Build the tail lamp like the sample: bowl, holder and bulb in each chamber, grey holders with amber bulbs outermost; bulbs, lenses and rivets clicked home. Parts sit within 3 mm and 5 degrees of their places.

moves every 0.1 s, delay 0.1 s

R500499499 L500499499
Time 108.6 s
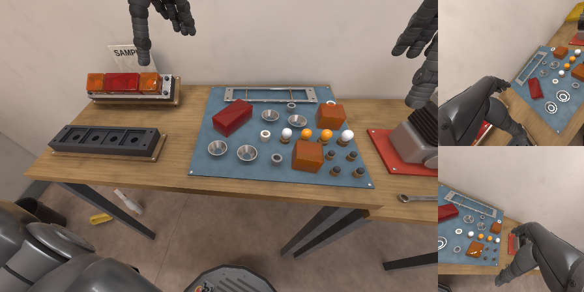C551 R553530299500600500546500589096t515488623i521606624m504606625r487607622l472604602e605507236 L477526325500600500455500411096t515512623i521394624m504394625r487393622l472396602e393501282 E528541

R500496498 L500495498e500495496
R500488497501500500500e499496502 L500487497501500500500e500483488
R499478496e498491503 L500477495e500471483
R499471495e496485502 L499472495e501465483
R500470497e495481500 L500471497e502464485
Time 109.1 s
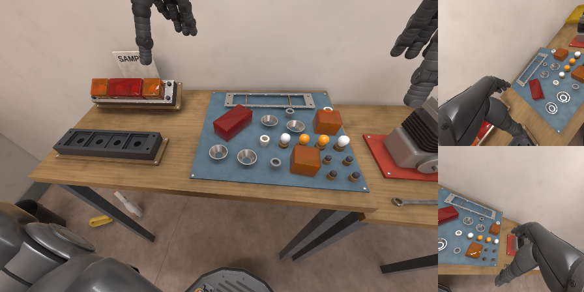C550 R554529301500600501546499589096t515488623i521606624m504606625r487607622l472604602e606510239 L478526328500600501455501411096t515512623i521394624m504394625r487393622l472396602e395498280 E528541

R501475499e496482499 L500475500e502467489
R502479501e497483499 L501478501e502469492
R502480501e497482498 L502479501e502470493
R502484501e498484499 L502483501e502472494
R502492501499500500500e500490500 L502491501e501479497
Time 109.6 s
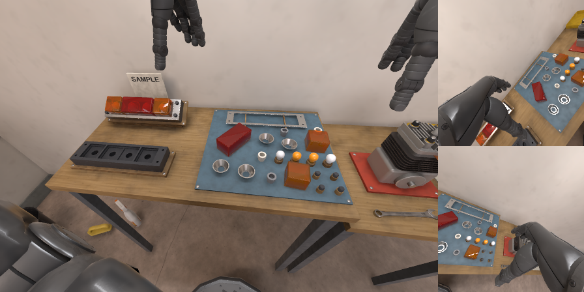C547 R558532308500600501546499589096t515488623i521606624m504606625r487607622l472604602e608515245 L482528335500600501454500411096t515512623i521394624m504394625r487393622l472396602e400496282 E528541

Re500498501 Le501490499
L501500500499500500500
L501499500
hold
R500498499
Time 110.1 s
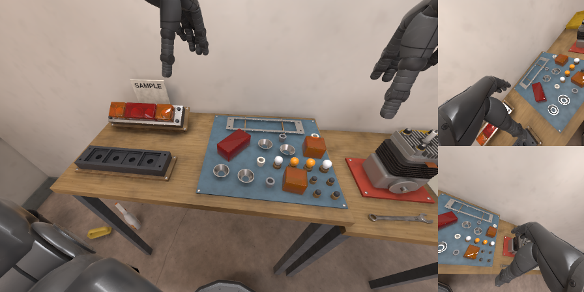C546 R559534309500600500546500589096t515488623i521606624m504606625r487607622l472604602e608517246 L483531336500600499454499411096t515512623i521394624m504394625r487393622l472396602e400496283 E528541

B499499498
B497497490
B492493476
B487489460
B482486448
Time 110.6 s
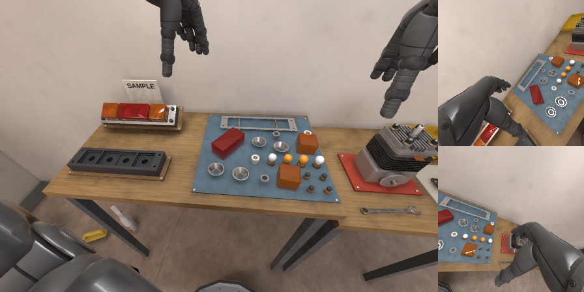C546 R559534309500600499546501589096t515488623i521606624m504606625r487607622l472604602e609517245 L483531336500600499454499411096t515512623i521394624m504394625r487393622l472396602e401496282 E528541

B479483439
B476481432
B475480428
B476481429
B478483434
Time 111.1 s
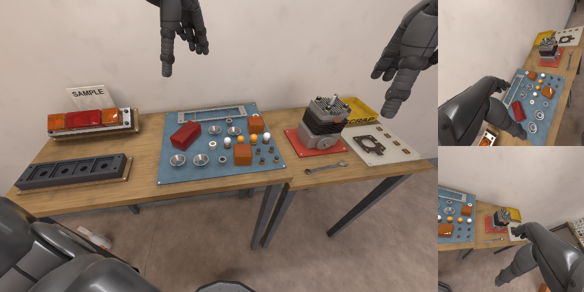C546 R559534309500600500546500589096t515488623i521606624m504606625r487607622l472604602e606517251 L483530336500600500454500411096t515512623i521394624m504394625r487393622l472396602e398496282 E528541

B481485443
B484487453
B489490466
B494495481
hold
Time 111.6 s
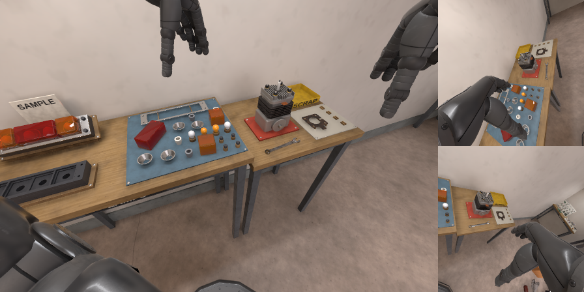C546 R559534309500600500546500589096t515488623i521606624m504606625r487607622l472604602e608517247 L483530336500600500454500411096t515512623i521394624m504394625r487393622l472396602e400496284 E528541

hold
hold
hold
hold
hold
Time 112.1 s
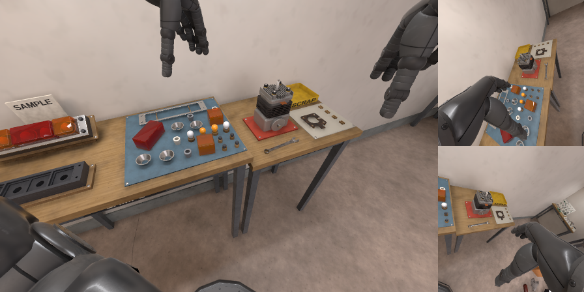C546 R559534309500600500546500589096t515488623i521606624m504606625r487607622l472604602e608517246 L483531336500600500454500411096t515512623i521394624m504394625r487393622l472396602e401496283 E528541

hold
hold
hold
E507499
E529496
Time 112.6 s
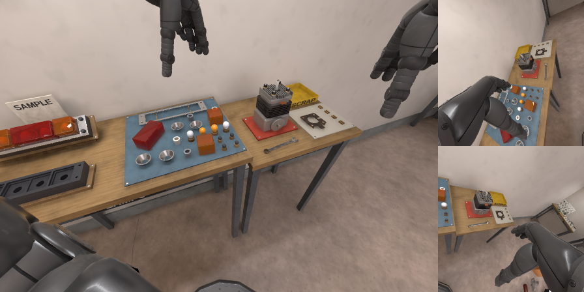C546 R559534309500600500547500589096t515488623i521606624m504606625r487607622l472604602e608517246 L483530336500600500454500411096t515512623i521394624m504394625r487393622l472396602e401496283 E528541

E561491
E593487
E614484
E617483
E602485
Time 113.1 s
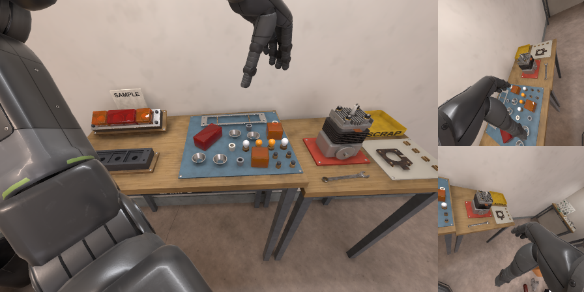C541 R590536273500600500581500558096t515488623i521606624m504606625r487607622l472604602e605519195 L534533331500600500419500441096t515512623i521394624m504394625r487393622l472396602e436498321 E555538

E571490
hold
hold
hold
hold
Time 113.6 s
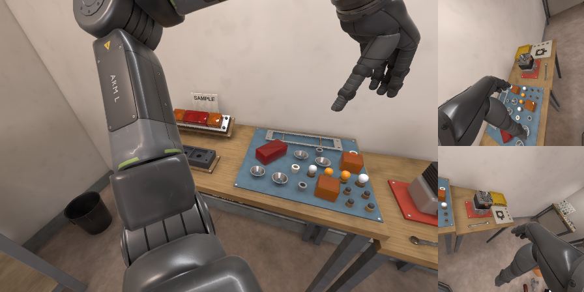C538 R598537249500600500593500537096t515488623i521606624m504606625r487607622l472604602e594520169 L559534320500600500407500463096t515512623i521394624m504394625r487393622l472396602e462499333 E569536

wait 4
Li501500500r500511501l500502501
Li502500500m501500500r500542494l502524507
Li502500500m502500500r502564467l506554496
Lr503551448l507561468
Lr502524456l504538454
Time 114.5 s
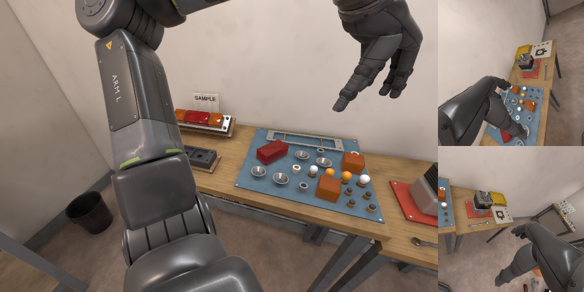C538 R598537249500600500593500537096t515488623i521606624m504606625r487607622l472604602e594520169 L559534320500600500407500463096t515512623i523394624m506394625r490460581l478458587e462499333 E569536

Lr501504479l502512463
Ll500500483
Lr500499495l501500494
L498505502
L496515506i501502501
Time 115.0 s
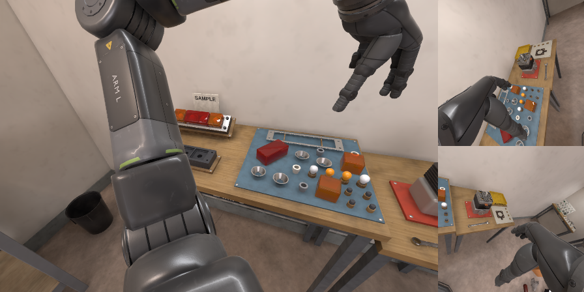C538 R598537249500600500593500537096t515488623i521606624m504606625r487607622l472604602e594520169 L558535320500600500407500463096t515512623i523394624m506394625r490460567l479461559e461500334 E569536

L493529513500498500500t500494501i501509501m500506500r500500499
L490541520500495500500t500489501i500514501m500512500
L489550524500491500500t500489501i500512500m500512500
L488552525500489500500t500488500i500510500m500512500
L488551524500487500500t500488500i500504500m500511500
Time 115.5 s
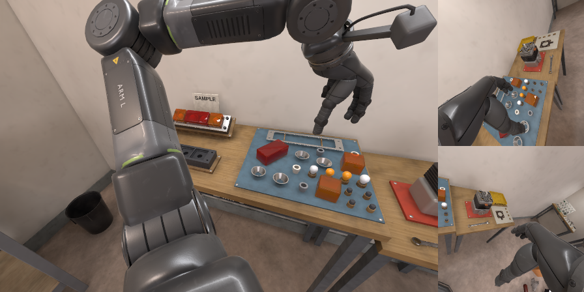C538 R598537249500600500593500537096t515488623i521606624m504606625r487607622l472604602e594520169 L554555330500600499411500454076t515500624i524410625m506407625r490460566l479461559e456510341 E569536

L488550523501487500500t500494500i500505500m500505500
L489551522501487500500t500495500i500504500m500505500
L489551523501487500500t500488500i500506500m500505500r500500498l500499499
L489551523500487500500t500498500i500501500m500502500r500500499l500499500
L488551523501487500500t500490499i500505499m500506499r500500499l500500499
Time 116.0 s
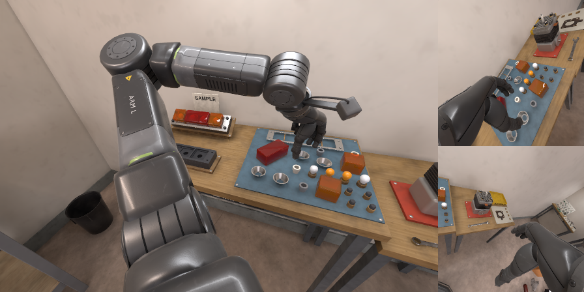C538 R598537249500600500593500537096t515488623i521606624m504606625r487607622l472604602e594520169 L548581342500600499424500435054t515486624i524417626m506417625r490460565l479461559e453523347 E569536

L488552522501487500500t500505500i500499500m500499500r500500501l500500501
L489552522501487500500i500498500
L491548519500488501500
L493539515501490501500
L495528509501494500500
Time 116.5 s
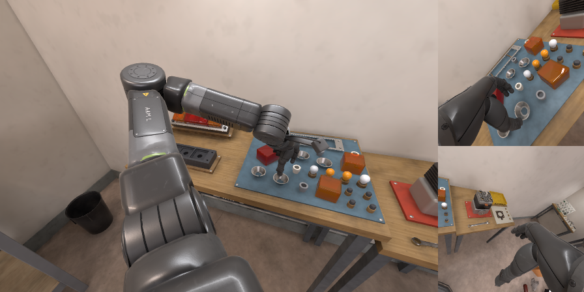C538 R598537249500600500593500537096t515488623i521606624m504606625r487607622l472604602e594520169 L543607353500600500440500420060t515491624i524416625m506416625r490460566l479461560e454537352 E569536

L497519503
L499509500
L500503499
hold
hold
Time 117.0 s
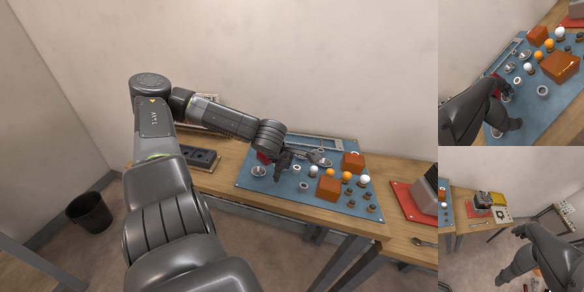C538 R598537249500600500593500537096t515488623i521606624m504606625r487607622l472604602e594520169 L543611353500600500441500420060t515491624i524416625m506416625r490460566l479461560e454540353 E569536

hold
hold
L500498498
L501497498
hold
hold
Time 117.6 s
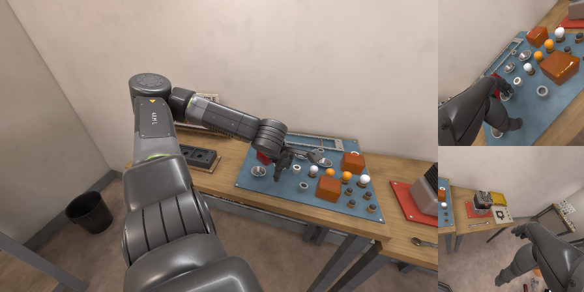C538 R598537249500600500593500537096t515488623i521606624m504606625r487607622l472604602e594520169 L543610353500600500441500420060t515491624i524416625m506416625r490460566l479461560e454540354 E569536

hold
L500497500
L500494503
L502492508
L503492511
L504493513500504500500
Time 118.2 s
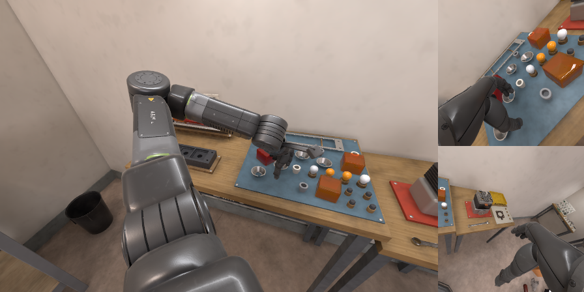C538 R598537249500600500593500537096t515488623i521606624m504606625r487607622l472604602e594520169 L544608356500600500441500420060t515491624i524416625m506416625r490460566l479461560e454538353 E569536

L504494515500510500500
L504496516500515500500
L503497515500519500500
L503498515500520500500
L504499515501521500500
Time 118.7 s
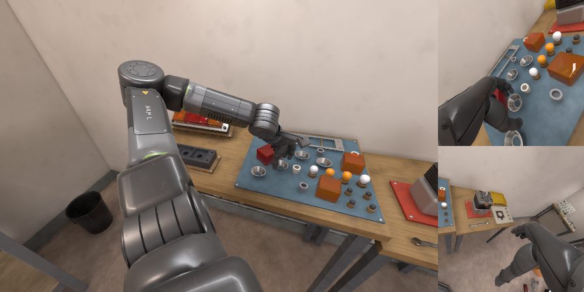C538 R598537249500600500593500537096t515488623i521606624m504606625r487607622l472604602e594520169 L545607364500600499422499437060t515491624i524416625m506416625r490460566l479461560e452531350 E569536

L504502515501520500500
L503505514500519500500
L502506509500513499500
L501507503
L500506500501502500500
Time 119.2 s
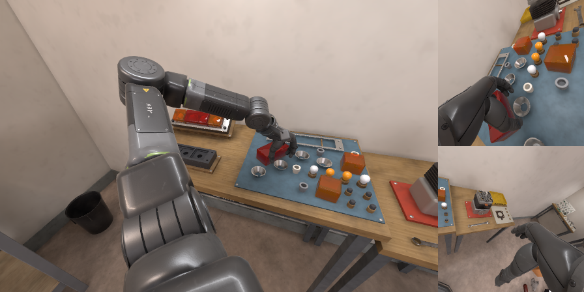C538 R598537249500600500593500537096t515488623i521606624m504606625r487607622l472604602e594520169 L547610370500600500409500459060t515491624i524416625m506416625r490460566l479461560e452531350 E569536

L500504499
hold
hold
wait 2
L501505498
L502511497
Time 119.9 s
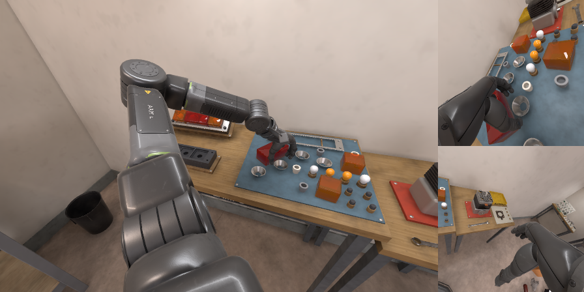C538 R598537249500600500593500537096t515488623i521606624m504606625r487607622l472604602e594520169 L547611370500600500409500460060t515491624i524416625m506416625r490460566l479461560e453533351 E569536

L502513498
L501509499e502504502
L500505499e502501501
hold
hold
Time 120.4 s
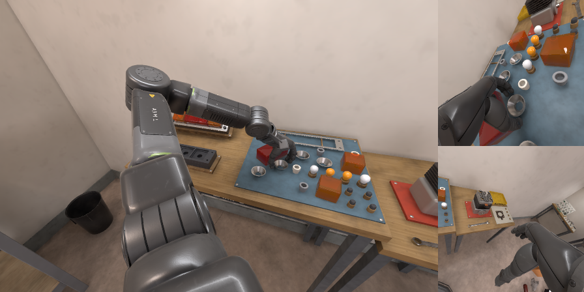C538 R598537249500600500593500537096t515488623i521606624m504606625r487607622l472604602e594520169 L547616369500600500409500460060t515491624i524416625m506416625r490460566l479461560e454536352 E569536

L500500499
Lt500495500i500505500m500505500
hold
Lt500495500i500505500m500505500
Lt500496500i500505500m500505500
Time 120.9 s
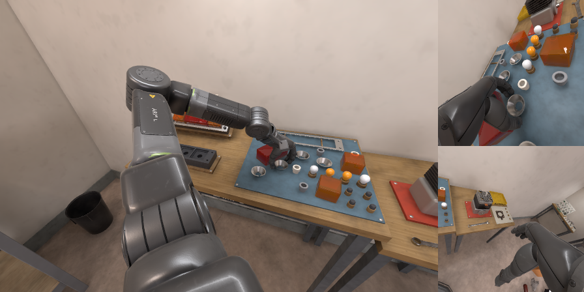C538 R598537249500600500593500537096t515488623i521606624m504606625r487607622l472604602e594520169 L547616369500600501409500460052t515487624i524420625m506420625r490460566l479461560e454536352 E569536

Lt500496500i500505500m500505500
Lt500496500i500505500m500505500
Lt500496500i500505500m501505500
Lt500501500i500499500m501505500
Li500499500m500505500
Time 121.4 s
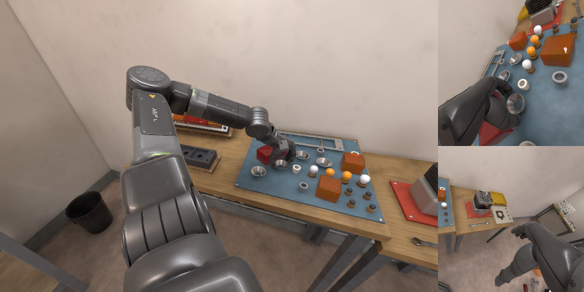C538 R598537249500600500593500537096t515488623i521606624m504606625r487607622l472604602e594520169 L547616369500600501409500460042t515484625i524425626m506428625r490460566l479461560e454536352 E569536

Lm500502500
Lt500494499i500504499m500501499r500500499l500500499
Lr500500497l500500498
L500493499l501500497
L500482499i499503500m500501500r500500497
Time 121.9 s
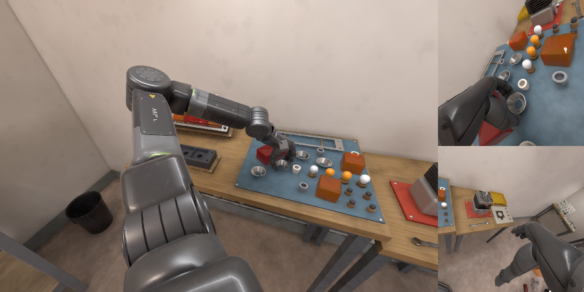C538 R598537249500600500593500537096t515488623i521606624m504606625r487607622l472604602e594520169 L547616369500600500409500460038t515482624i524426625m507431625r490460564l478461558e454536352 E569536

L495469500t501497500r500500497l500499498
L484459503r500499498l500499498
L470459506500498500500i500504500r500499498
L458466510500495500500
L450476513499493500500
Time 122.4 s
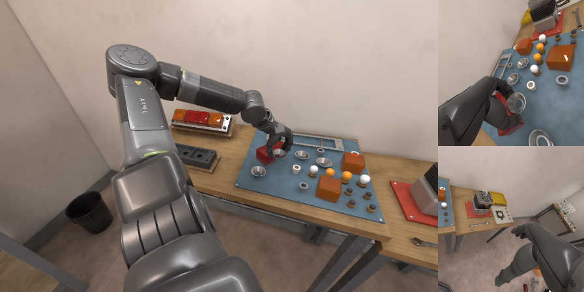C538 R598537249500600500593500537096t515488623i521606624m504606625r487607622l472604602e594520169 L539601371500600501409500458038t515482624i524426625m507431625r490459561l479460555e446519342 E569536

L447483514499493500500t500495500m500501500
L445488515500493500500
L445490515500492501500
L446492514500493501500
L445493514500493501500
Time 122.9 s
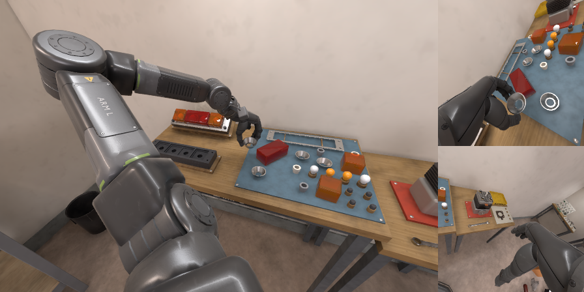C538 R598537249500600500593500537096t515488623i521606624m504606625r487607622l472604602e594520169 L513594379501600500415500447037t515481625i524426626m506432625r490459561l479460555e429517327 E569536

L445495514500493500500
L445496514500493500500
L445497515500493501500
L446498515500493501500
L445499515500492501500e484510481
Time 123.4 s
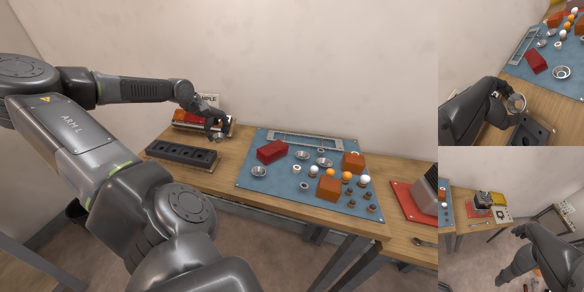C538 R598537249500600500593500537096t515488623i521606624m504606625r487607622l472604602e594520169 L485592386501600500422501437037t515481625i524426626m506432625r490459561l479460555e415523315 E569536

L445500515500492501500e486511483
L445501515500493501500e487513486
L446502515500493500500e488516489
L446504515500493500500
L445506515500493501500
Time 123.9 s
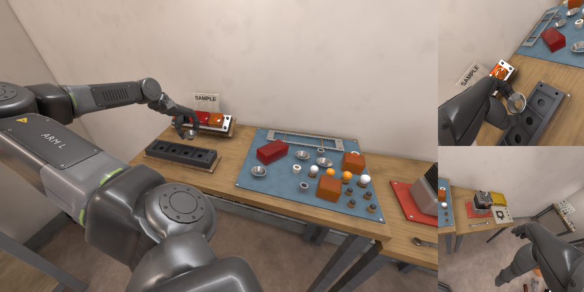C538 R598537249500600500593500537096t515488623i521606624m504606625r487607622l472604602e594520169 L457593394501600500431501427037t515481625i524426626m506432625r490459561l479460555e409530308 E569536

L447508515500493501500
L448511515500493501500
L455515512500494501500t502496499i499504499
L467519509500496501500
L481519505501497501500
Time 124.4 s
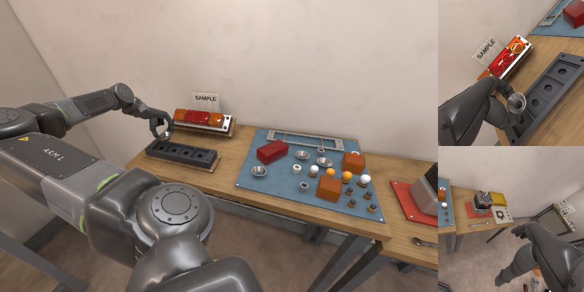C538 R598537249500600500593500537096t515488623i521606624m504606625r487607622l472604602e595520169 L432599401501600500440500420037t515481624i524426625m506432625r490459561l479460555e406540308 E569536

L494515502
L500509500
hold
hold
hold
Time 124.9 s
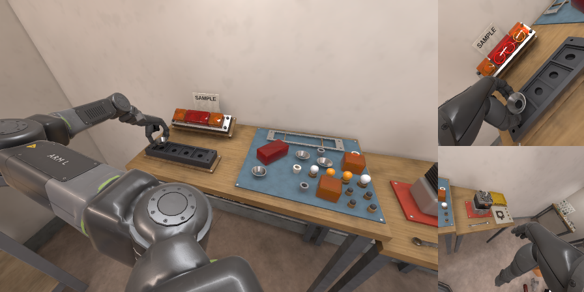C538 R599537249500600500593500537096t515488623i521606624m504606625r487607622l472604602e595520169 L428605402500600500441500419037t516481624i523426625m506432625r490459561l479460555e406542308 E569536

hold
Lt499496500
hold
L502499500
hold
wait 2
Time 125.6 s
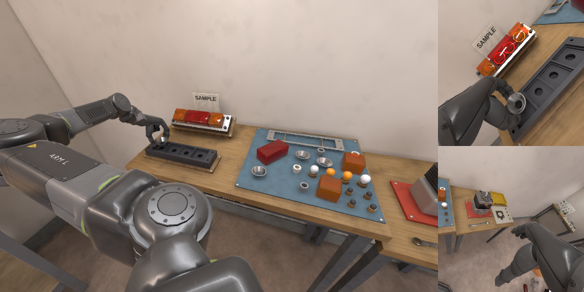C538 R599537249500600500593500537096t515488623i521606624m504606625r487607622l472604602e595520169 L428605402500600500441500419037t514481624i523426625m506432625r490459561l479460555e406542308 E569536

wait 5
L497502498497500495500
L493506498495500492500
L494508499495500493500t502495500i500504500
L498508499e501506505
hold
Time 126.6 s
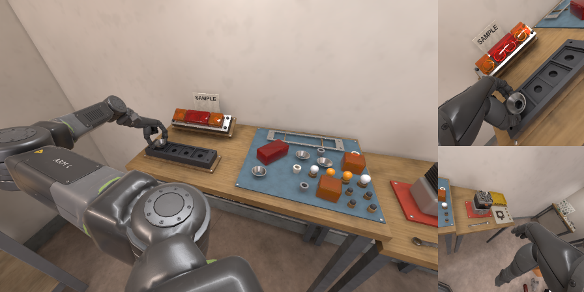C538 R599537249500600500593500537096t515488623i521606624m504606625r487607622l472604602e595520169 L427608402509599495441501419037t515481625i524426626m506432625r490459561l479460555e406548310 E569536

Lt500497499i500503499
Lt500499500i500501500
Lt500501500i500499500m500499500
Lt500501500i500498500m500498500
Lt500501500i500497500m500497500
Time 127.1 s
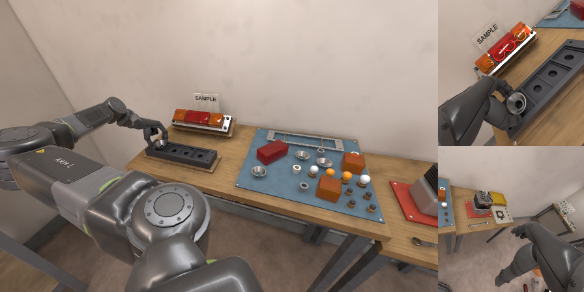C538 R599537249500600500593500537096t515488623i521606624m504606625r487607622l472604602e595520169 L427609402509599495441501419039t515483625i524426625m506432624r490459561l479460555e406547310 E569536

Lt500503500i500496500m500496500
Lt500506500i500493501m500491501r500500501l500500501
Lt500511500i500488500m500483501r500500502l500500502
Lt500512500i500488500m500481501r500501503
Lt500513499m500481501r500501503l500500502
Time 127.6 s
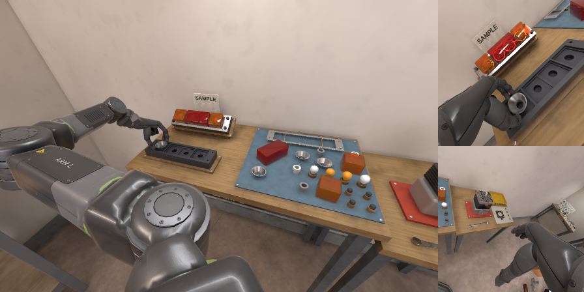C538 R599537249500600500593500537096t515488623i521606624m504606625r487607622l472604602e595520169 L427608402509599495441501419052t515485625i524414625m506420624r490459563l478460557e406547310 E569536

Lt500513499i500501500m500486501r500500502
Lt500513499i500504500m500501500r500500502l500500501
Lt500513500m500507500l500500501
Lt501514500i500502500
Lt501514500r500500501l500501501
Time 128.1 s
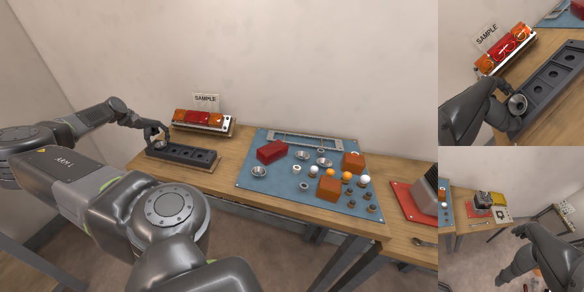C538 R599537249500600500593500537096t515488623i521606624m504606625r487607622l472604602e594520169 L427609402509599495441501419057t514487624i524416625m506415625r490460565l478460558e406547310 E569536

Lt501515500l501501501
Lt501515500
Lt501516499
hold
Lt502517499
hold
Lt502518499
L498500496
L498498496t502517499
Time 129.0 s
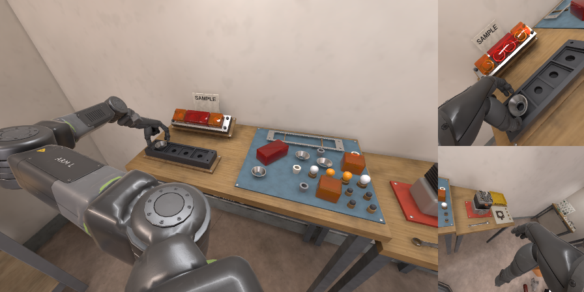C538 R599537248500600500593500537096t515488623i521606624m504606625r487607622l472604602e594520168 L427608402509600495441501419057t515489624i524416625m506416625r490460566l479461559e406547310 E569536

L500496494502500503500
L505496490504500507500t503516498
L509496492505500508500t500493500
L507499496t499487501
Lt498487501
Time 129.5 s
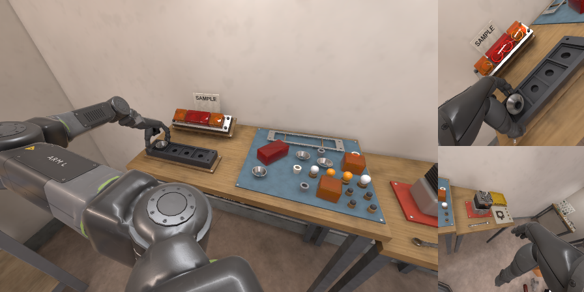C538 R599537249500600500593500537096t515488623i521606624m504606625r487607622l472604602e595520169 L429607400500600500441500419065t516497624i524416625m506416625r490460566l479461559e405542307 E569536

L502501500
hold
Lt500498500i500503500m500502500
Lt500495500i500505500m500505500
Lt500495500i500505500
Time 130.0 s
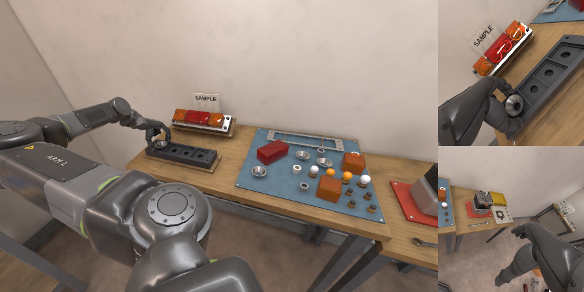C538 R599537249500600500593500537096t515488623i521606624m504606625r487607622l472604602e595520169 L429608400500600500441500419053t515488624i524420625m506419625r490460566l479461559e405543307 E569536

Lt500495500i500505500m500505500
Lt500496500i500505500m500505500
Lt500496500i500505500m500505500
Lt500501500i500502500m500504500
Lt500499500m499500500
Lt500495500i500502500m500501500r500500498l500500499
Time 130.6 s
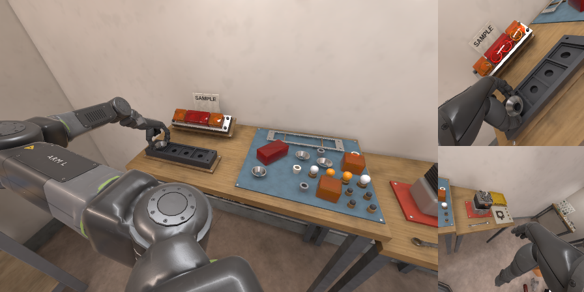C538 R599537249500600500593500537096t515488623i521606624m504606625r487607622l472604602e595520169 L429608400500600500441500419046t515485624i524425626m506424625r490460566l479461559e405543307 E569536

Li500501500r500500497l500500497
Lt500494500i500502500m500502500
Li499503499m500503499r500500497
Ll500499498
Lr500499498
Lm500502500
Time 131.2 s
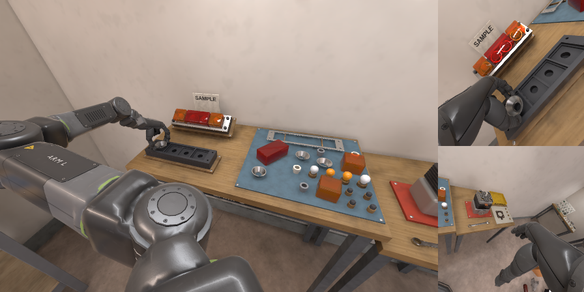C538 R599537249500600500593500537096t515488623i521606624m504606625r487607622l472604602e595520169 L429608400500600500441500419044t515484625i523425625m506425625r490460562l479460556e405543307 E569536

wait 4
L500499499
hold
hold
Lt500496500i500502500
Lt500499500i500501500m500501500
Lt500501500i500499500m500499500
Lt500501500i500499500m500498500
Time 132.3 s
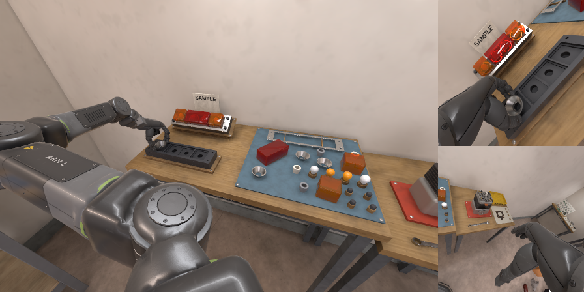C538 R599537249500600500593500537096t515488623i521606624m504606625r487607622l472604602e595520169 L428608400500600500441500419046t515485625i524424625m506424625r490459561l479460555e405543307 E569536

Lt500502500i500498500m500498500
Lt500503500i500497500m500497500
Lt500505500i500494500m500494500r500500501l500500501
Lt500503500r500500502l500501502
Lr500501503l500501503
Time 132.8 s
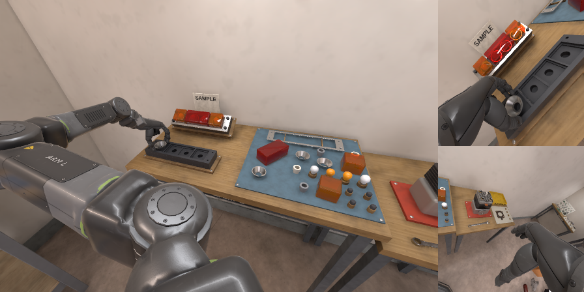C538 R599537249500600500593500537096t515488623i521606624m504606625r487607622l472604602e595520169 L428608399500600500441500419056t515490625i524418625m506418625r491459562l478460556e405543307 E569536

Lr500500502
Li500499500r500500502l500500502
Lr500500502
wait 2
L505490499l501501501
L509483498
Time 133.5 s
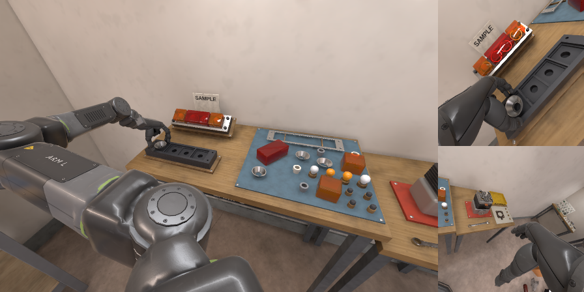C538 R599537249500600500593500537096t515488623i521606624m504606625r487607622l472604602e595520169 L429607399500600500441500419058t515490625i524417625m506417625r491460566l478461559e405542307 E569536

L508485498e500497498
Le498508498
L503498499t500501500i500499500m500499500e496516498
L519496498e499506499
L540492495e503489502
